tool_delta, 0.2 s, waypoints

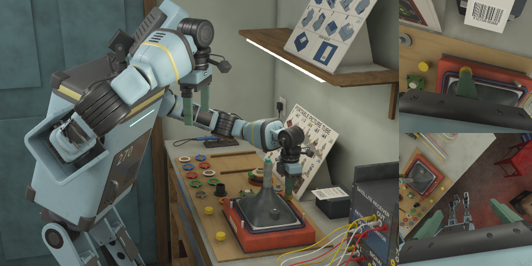R -14 401 1250, 0 100 0, -34 0 -94, 110. L 307 828 1643, 0 100 0, 21 0 -98, 0. Base. Camera 926, -1 34 94, 100 2 0

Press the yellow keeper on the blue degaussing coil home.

R500500499500500500500 L500501496500500500538 B500500500
